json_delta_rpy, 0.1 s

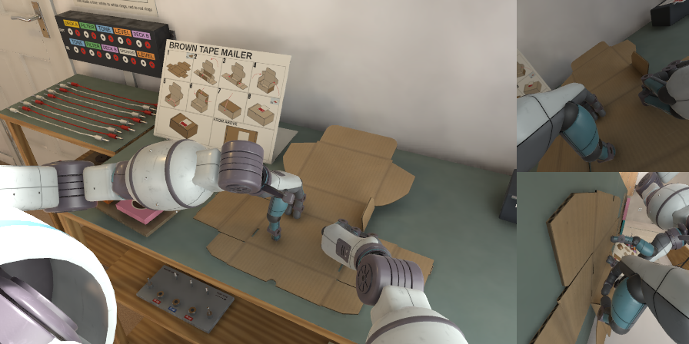R 722 -277 33, 91 2 -41, -3 100 0, 0, tips 23 49 131, 28 72 135, 9 55 80. L 685 -114 23, 0 -1 -100, -100 -3 0, 64, tips 22 -15 154, 30 -99 155, 5 -101 154. Base. Camera 56 -500 710, 66 47 -59, 54 -84 -6

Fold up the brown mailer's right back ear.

{"right": {"grip": 0.08, "thumb": {"thumb_x": 0.1, "thumb_y": -4.0, "thumb_z": 1.1}, "index": {"index_x": -1.0, "index_y": 3.9, "index_z": 1.1}}}
